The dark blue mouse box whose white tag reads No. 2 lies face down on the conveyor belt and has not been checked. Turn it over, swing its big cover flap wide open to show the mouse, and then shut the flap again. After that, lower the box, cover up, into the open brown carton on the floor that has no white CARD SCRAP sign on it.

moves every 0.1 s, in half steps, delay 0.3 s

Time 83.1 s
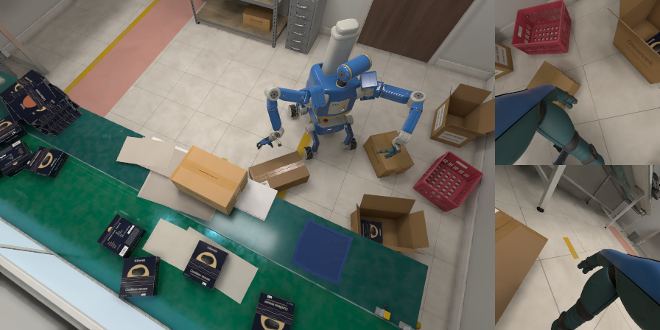C565 R513966507501600500400501495096t515488623i521606624m504606625e524848550 L724917460436577500423436499096t516512623i521394624m504394625e772859535

B473497504
B481498503
B489498502
hold
hold
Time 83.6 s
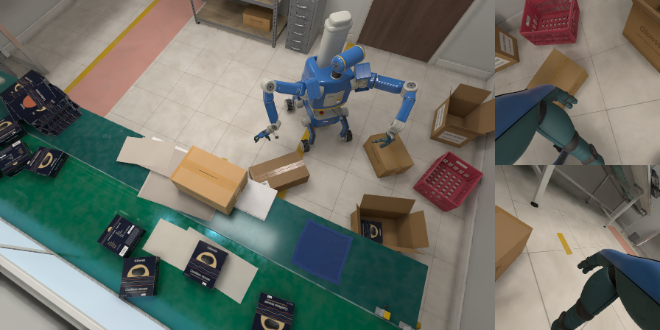C565 R509966520501600500400501493096t515488623i521606624m504606625e519848564 L720917478436577498423436498096t516512623i521394624m504394625e767859554

hold
hold
hold
hold
hold
hold
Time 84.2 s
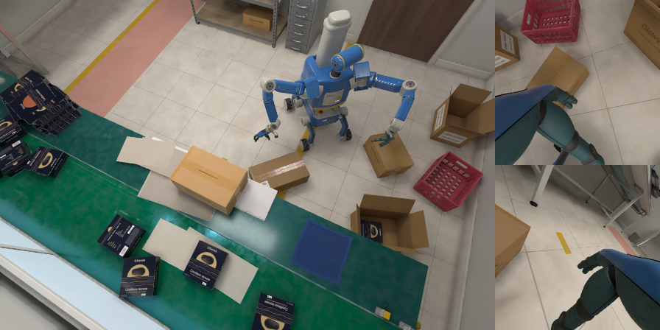C565 R509966521500600500400500493096t515488623i521606624m504606625e519848565 L720917479436577498423436498096t516512623i521394624m504394625e767859555

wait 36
R487498483500492500500
R472498461500484500500
R453498435500474500500
R440498416500466500500
R436500408500462502500
R432498406498462502500
R433498404498462502500
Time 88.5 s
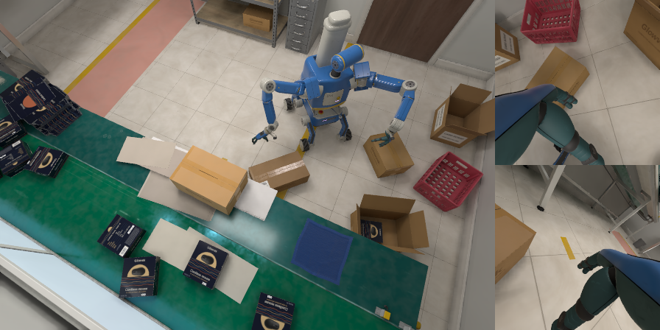C565 R502966511501600500402501480096t515488623i521606624m504606625e518850562 L720917479436577498423436498096t516512623i521394624m504394625e767859555

R432498406498460500500
R432498406500460500500
R433498410500462502500
R445498423498470502500
R461496444498478502500
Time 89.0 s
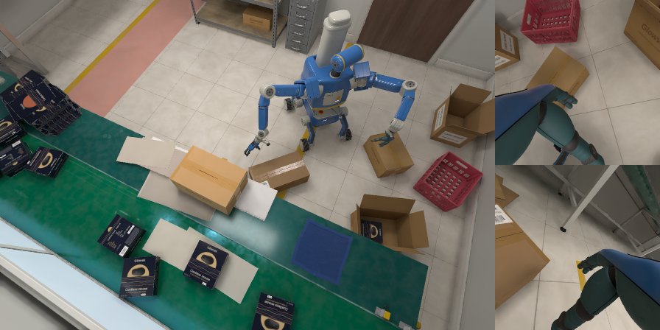C565 R485967488501600500414501448096t515488623i521606624m504606625e518857553 L720917479436577498423436498096t516512623i521394624m504394625e767859555

R478494471498488502500
hold
hold
hold
hold
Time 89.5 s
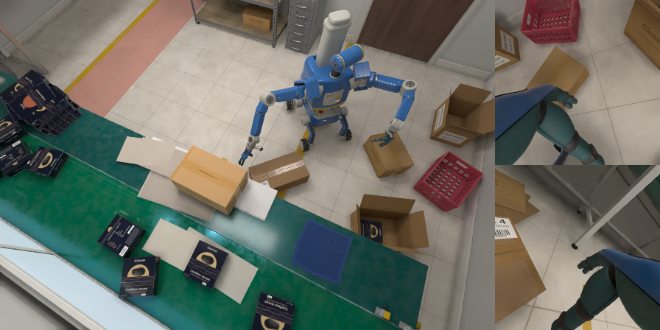C565 R474967473500600500427500432096t515488623i521606624m504606625e518863546 L720917479436577498423436498096t516512623i521394624m504394625e767859555

hold
hold
hold
R502514500
R504534499
R508558500500498500500
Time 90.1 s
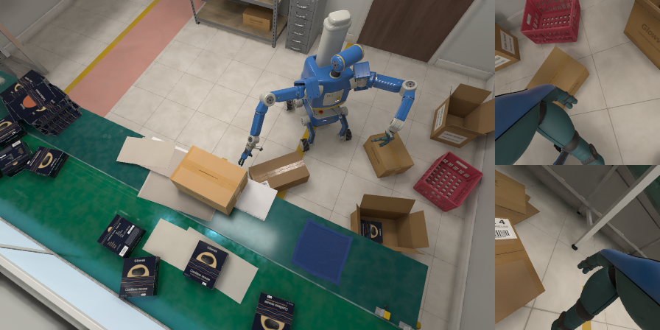C565 R474967473500600500426500432096t515488623i521606624m504606625e518863546 L720917479436577498423436498096t516512623i521394624m504394625e767859555

R508570500
R510580500
R511582498500500500500e511564466
R513582499e514566472
R517576496
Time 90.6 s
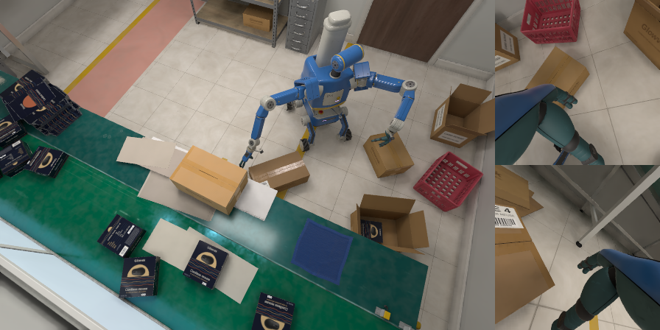C565 R476982473500600500427500431096t515488623i521606624m504606625e519873541 L720917479436577498423436498096t516512623i521394624m504394625e767859555

R532556493
R548530484
R555510481
R557502482
R569498482500500500500
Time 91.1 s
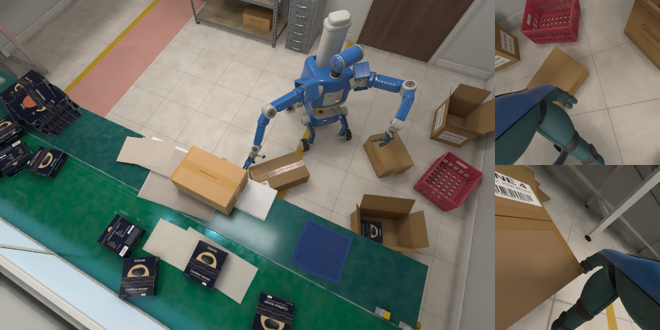C565 R483999471500600500427500432096t515488623i521606624m504606625e521887536 L720917479436577498423436498096t516512623i521394624m504394625e767860555

R582498481500502500500
R586496480500504500500i500498500
R586496480500504500500
R588496480502504500500i500499500
R586496482500504500500
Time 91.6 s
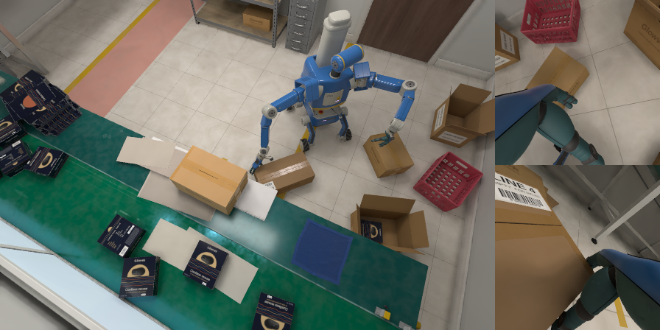C565 R500999466500600500426500433096t515488623i521606624m504606625e522886535 L720917479436577498423436498096t516512623i521394624m504394625e767860555

R586496480500504500500
R586498482500506500500t501499500
R586498480500506500500
R588498480500506500500e526516467
R586496480t501501500
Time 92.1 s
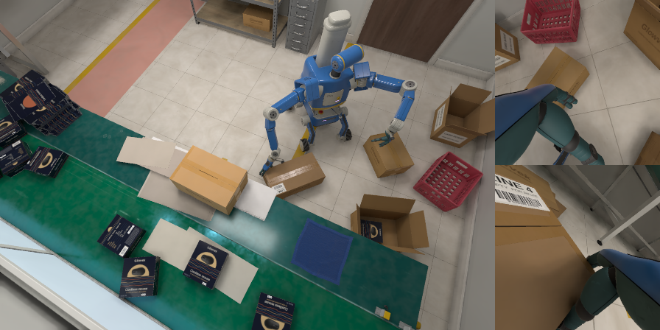C565 R522999461500600500423500436096t514488623i521605624m504606625e525888530 L720917479436577498423436498096t516512623i521394624m504394625e767860555

R584498481500504500500
R582498481500506500500t501501500i500498500
R582498481i500496501
R574498481t502501500i500496501
R559496484500502500500t502502500i500494502
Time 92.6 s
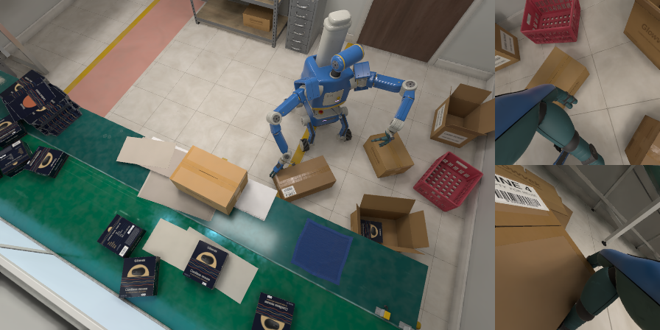C565 R543999456500600500420500440096t515488622i521605624m504606625e532893522 L720917479436577498423436498096t516512623i521394624m504394625e767859555

R524494493i500494502
R491492504t501503501i500494502
R465486513i500496501
R456476515t499499501i500505499
R465458513t498497500i500509498
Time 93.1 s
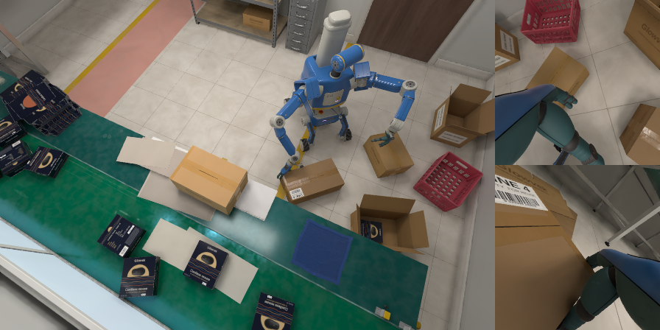C565 R554999454500600500419500441096t517490623i521597626m504606625e536896518 L720917479436577498423436498096t516512623i521394624m504394625e767859555

R480440508i500509498
R489426504
R491418502
R493410503t500499500
R493404503
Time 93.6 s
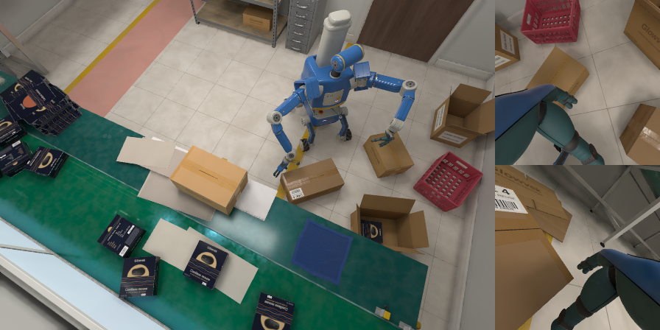C565 R546989456500600500419500441096t515488623i521605625m504606625e529886524 L720917479436577498423436498096t516512623i521394624m504394625e767859555

R496398501
R498394502
R500390500
R500390502
R500406502
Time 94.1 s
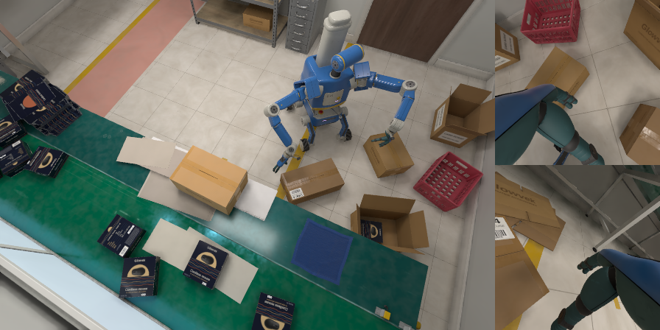C565 R545965456500600500419500441096t515488623i521604625m504606625e524872530 L720917479436577498423436498096t516512623i521394624m504394625e767859555

R500430502
R500462500
R500484500
hold
hold
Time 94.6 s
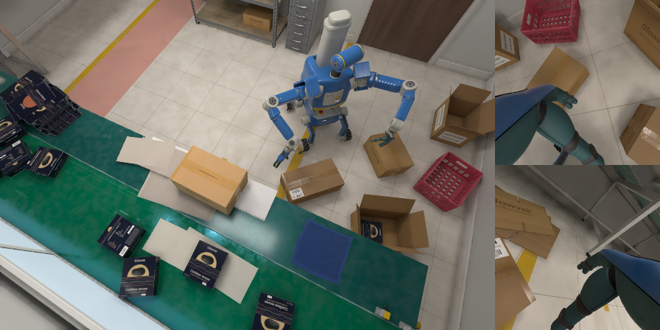C565 R545945457500600500419500441096t515488623i521604625m504606625e522863536 L720917479436577498423436498096t516512623i521394624m504394625e767859555

hold
hold
hold
hold
hold
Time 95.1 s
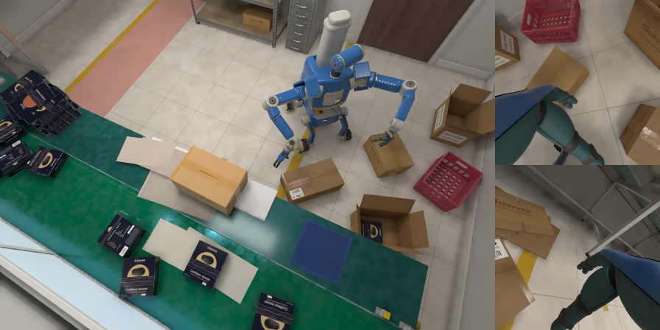C565 R545945457500600500419500441096t515488623i521604625m504606625e522863536 L720917479436577498423436498096t516512623i521394624m504394625e767859555

hold
hold
hold
hold
hold
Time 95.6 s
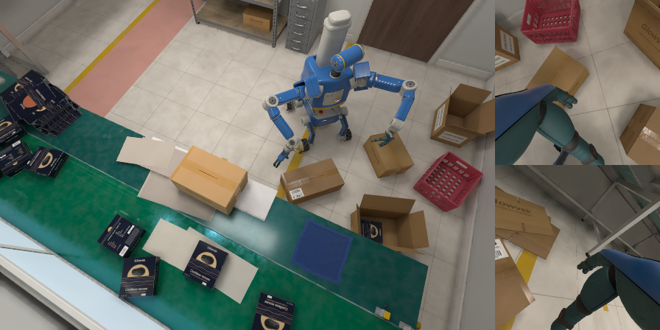C565 R545945456500600500419500441096t515488623i521604625m504606625e522863536 L720917479436577498423436498096t516512623i521394624m504394625e767859555

done
